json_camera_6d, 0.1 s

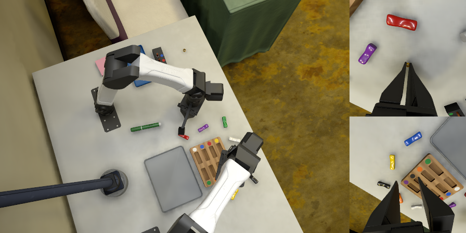R 180 230 934, 6 33 94, -96 -24 15, 41. L 47 2 1082, -1 28 96, -88 -45 13, 7. Camera 1061, 0 -28 -96
{"right": {"position": [0.180, 0.230, 0.934], "rotation": [-0.274, 0.912, -0.304, -0.960, -0.240, 0.147], "gripper": 0.041}, "left": {"position": [0.047, 0.002, 1.082], "rotation": [-0.466, 0.848, -0.253, -0.885, -0.448, 0.127], "gripper": 0.007}}

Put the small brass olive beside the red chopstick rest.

{"right": {"position": [0.171, 0.216, 0.941], "rotation": [-0.161, 0.934, -0.319, -0.984, -0.127, 0.127], "gripper": 0.041}, "left": {"position": [0.047, 0.006, 1.089], "rotation": [-0.472, 0.845, -0.252, -0.882, -0.454, 0.129], "gripper": 0.004}}
